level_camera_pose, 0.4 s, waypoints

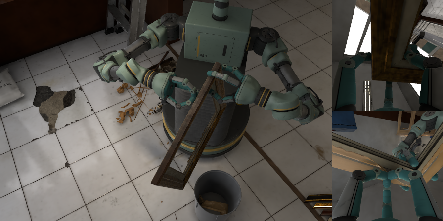R 87 722 586, 89 -1 -46, 40 -50 77, 0, tips 0 -7 134, 6 3 134, -6 1 133. L 146 704 652, -86 -1 51, -26 87 -42, 76, tips 0 46 146, 34 -24 146, -45 -21 147. Camera 1713, -1 81 59, 100 1 0
R522681396589499454540450577000t500500500i500500500m500500500 L537676413414499551474587458076t500500500i500500500m500500500

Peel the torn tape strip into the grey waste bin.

R517677399589499454540451577025t500521480i473485469m527487469 L537676413413499550474586456061t500462488i460528477m548523478
